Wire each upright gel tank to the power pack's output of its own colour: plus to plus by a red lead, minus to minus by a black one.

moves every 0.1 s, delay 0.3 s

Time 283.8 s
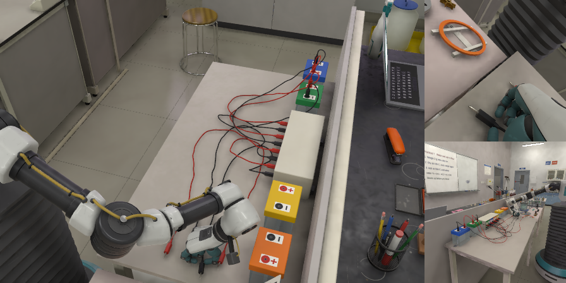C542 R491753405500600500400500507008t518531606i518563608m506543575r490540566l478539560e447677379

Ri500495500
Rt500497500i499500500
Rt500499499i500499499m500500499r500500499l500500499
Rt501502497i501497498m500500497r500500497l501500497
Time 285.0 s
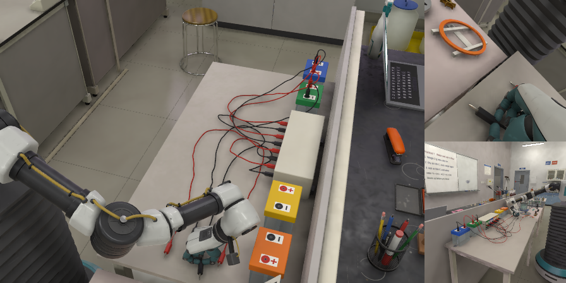C542 R491753405500600500400500507000t518537605i519555606m506543569r490540561l479539555e447677379

R499491502m500500497r500501498
R499484505i500496498m500501498
R501477510500501497500
R504475517500502495500m500501499r499501499l500501499
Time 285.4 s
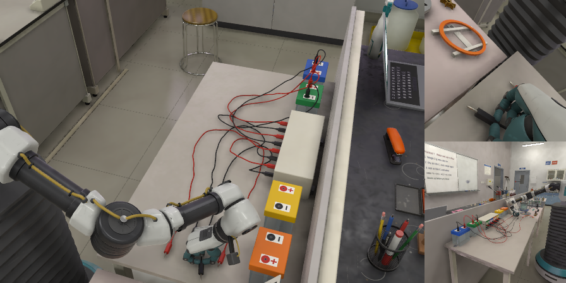C542 R491753405500600500400500507000t518537606i519555607m506543565r490540558l479540552e448677379

R509477524500504491500
R513483530501506488500
R517487533501508485500r500502499
R519490535502509484500
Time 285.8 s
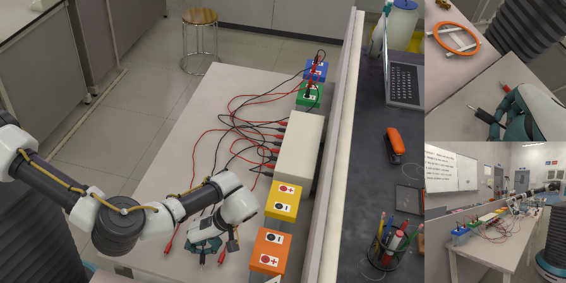C542 R492745410504600500400504509000t518537606i519555607m506545563r490541557l478541551e449670377

R521490534503510483500
R521490532503511483500
R520488529503512483500
R520487528504512484500
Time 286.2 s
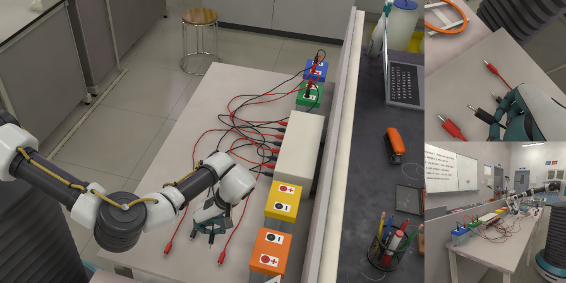C542 R500741423524597500405524520000t518537606i519554607m506545563r490543556l478541551e451667377

R520485525504512484500
R520485523504513485500
R520484521505514485500
R519483519505514485500
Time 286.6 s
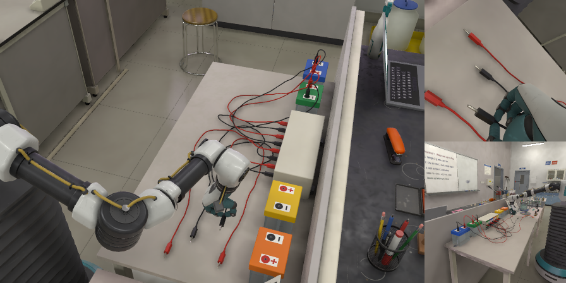C542 R510736435545589498417542536000t518537606i519554607m506545563r490543556l478541551e451668379

R519482516506513486500
R519481514506514486500
R519481512506514487500
R518481511507515487500
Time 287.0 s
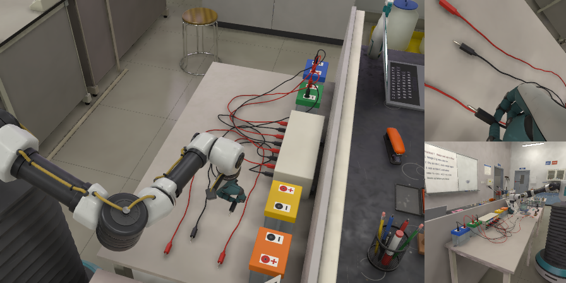C542 R518730443561579494435554553000t518537606i519554607m506545563r490543556l478541551e451671380

R518482508507514487500
R518482506507514487500
R517482504507514488500
R516481503507515488500
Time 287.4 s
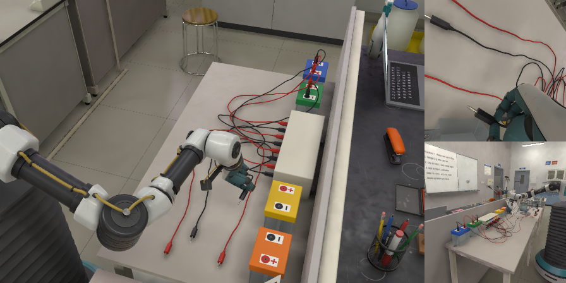C542 R527723447572569487457558569000t518537606i519554607m506545563r490543556l478541551e450673381

R516481501507515487500
R515482499507515487500
R514483497507514487500
R514483495508514487500
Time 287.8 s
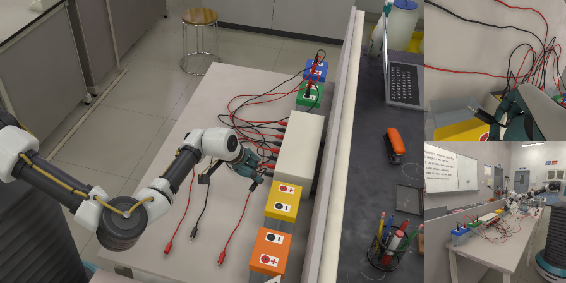C542 R534716448578558478481556581000t518537606i519554607m506545563r490543556l478541551e449676382

R513484494508514487500
R512485492507515488500
R511485491507514487500
R510486490507514487500
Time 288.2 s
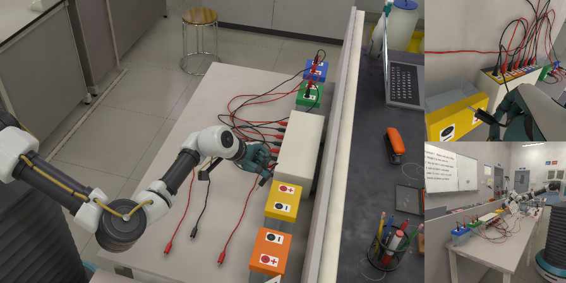C542 R541709447582547468507547588000t518537606i519554607m506545563r490543556l478541551e448679384

R509487489506514486500
R507488488506514486500
R506489488506513485500
R504491487506512484500
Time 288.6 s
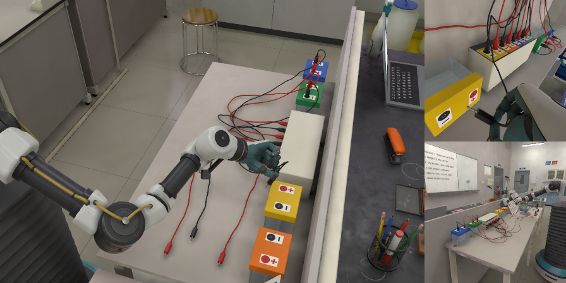C542 R546704442581537456532535588000t518537606i519554607m506545563r490543556l478541551e447683385

R503493487505512484500
R501495486504511483500
R500496487504510482500
R497499488503509482500
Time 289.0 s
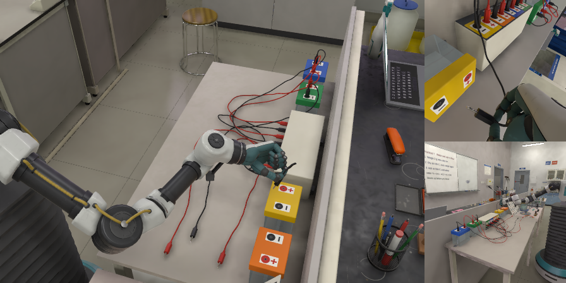C542 R548700437579526444552519583000t518537606i519554607m506545563r490543556l478541551e444688387

R496502490502508483500
R495507492501506484500
R495510494501504487500
R496513496500503491500
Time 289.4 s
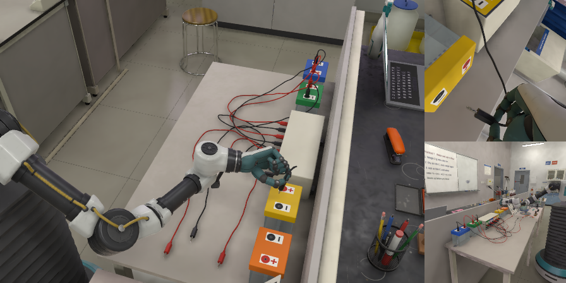C542 R548699432575512435565501576000t518537606i519554607m506545563r490543556l478541551e441692389

R497512498500502495500
R498510500
R498505500
hold
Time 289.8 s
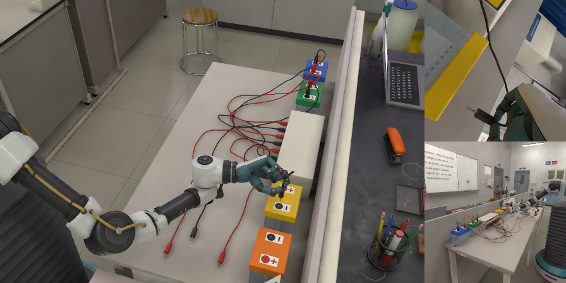C542 R547704430572501431569490572000t518537606i519554607m506545563r490543556l478541551e438697391

hold
R499498500
hold
hold
R499499500
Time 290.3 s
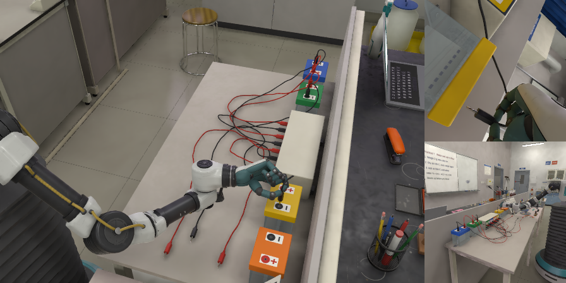C542 R547706429572500430569489571000t518537606i519554607m506545563r490543556l478541551e437699393

R499500500
R498502501
R498503501
R498503500
R499503500
R499503500
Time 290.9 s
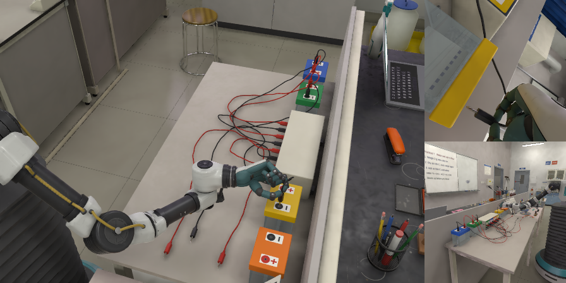C542 R547707430572500430569489571000t518537606i519554607m506545563r490543556l478541551e437699393

R499503500
R499502500
R499502500
hold
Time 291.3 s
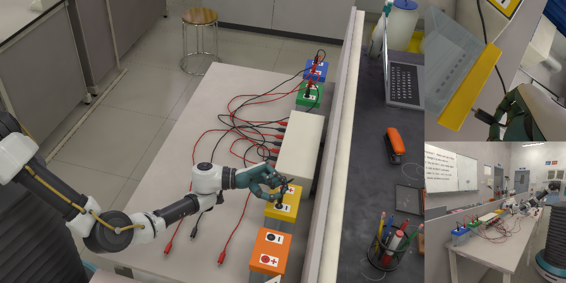C542 R547709430572500430569489571000t518537606i519554607m506545563r490543556l478541551e436700394

R498500500
hold
hold
hold
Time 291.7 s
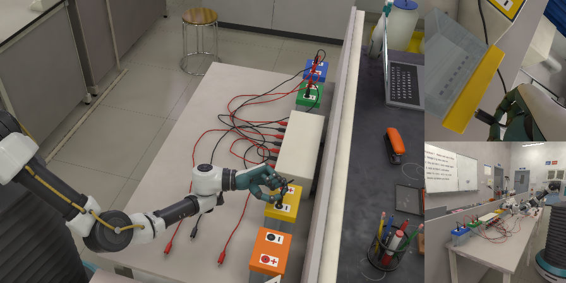C542 R547711430572500430569489571000t517537606i519554607m506545563r490543556l478541551e436700395

R499502500t501506497i501494498
R499504500t502510495i502491495m500500501r500500501
R498507500t502511494i502489494
R498510500t502511494
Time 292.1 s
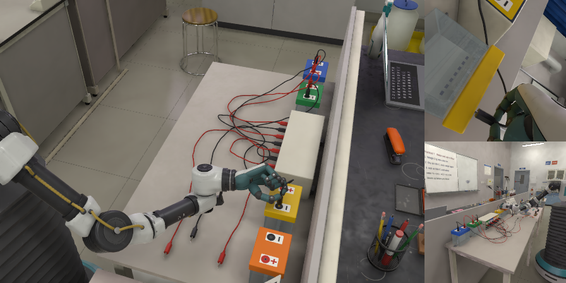C542 R547711430572500431569489571000t517537606i519555607m506545563r490543556l478541551e436700395

R498512500t502511494m500500499r500500499
R498512500
R498514499i501488493
R498515499
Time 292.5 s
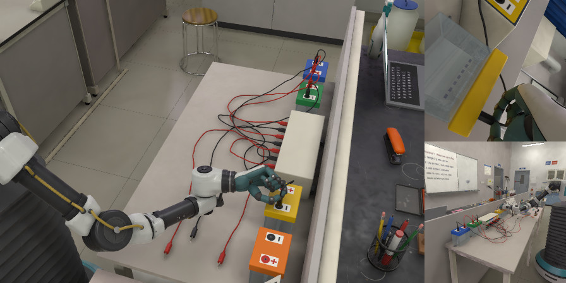C542 R547713430572500431569489572000t517538605i520554607m506545564r490543557l478541551e435701396

hold
hold
hold
hold
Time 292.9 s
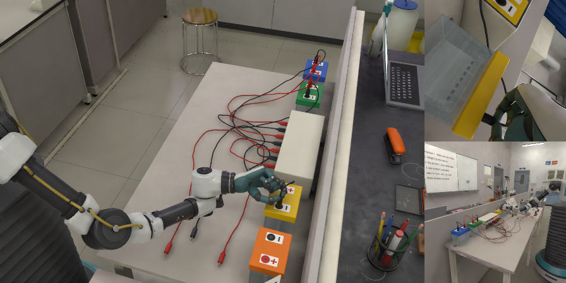C542 R546714430572500430569488571000t515539605i519555608m506545562r490543556l478541551e435702397

R498505499
R499501499
R499498499
R499495500499500500500
R498495500
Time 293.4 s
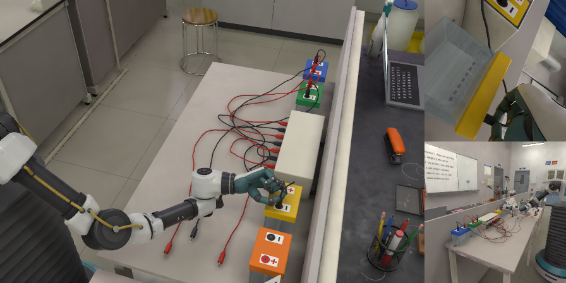C542 R547714430572500431569488571000t516539605i519555608m506545562r490543556l478541551e435702397

hold
hold
R498496500
hold
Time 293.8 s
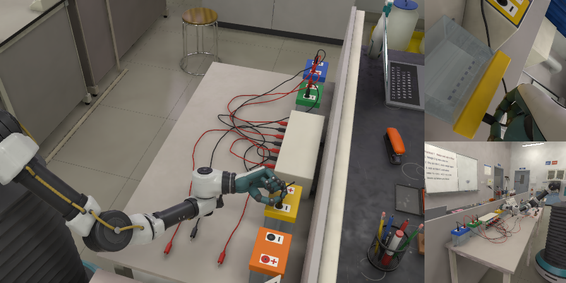C542 R547714430572500431569489572000t517539605i519554608m506545562r490543556l478541551e435701396

R498497500t501509496i502490494m500500501r500500501l500500501
R498498500t500500501i500501498m500499505r500498503
R498499501t500489502i498513500m500498508r500499505l501498505
R496499503t499486500i498517500m500500506r500499505l501498507
R493497506t499485501i498515500m500500506r500499504
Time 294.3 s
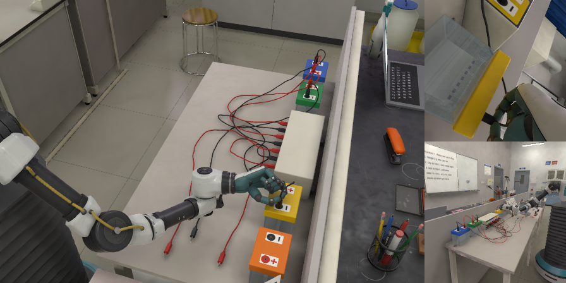C542 R547714430572500431569489572000t517539605i519554608m506545563r490543556l478541551e435701396

R489494509500499501500i499506500m500500505r500500502l500500504
R487491513500499503500t500497500r500500502
R486488517500498506500r500500502
R487485518500496510500r500500502
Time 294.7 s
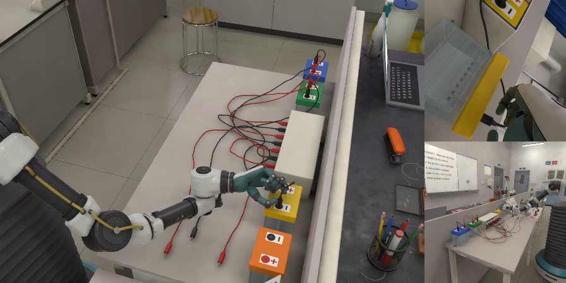C542 R545714431572500431569489572017t517525606i517570608m506544571r490541562l479539558e435702396

R490484517500494513500
R493486516499492516500r500499501
R494490516497490517500r500499501
R493494516496489517500
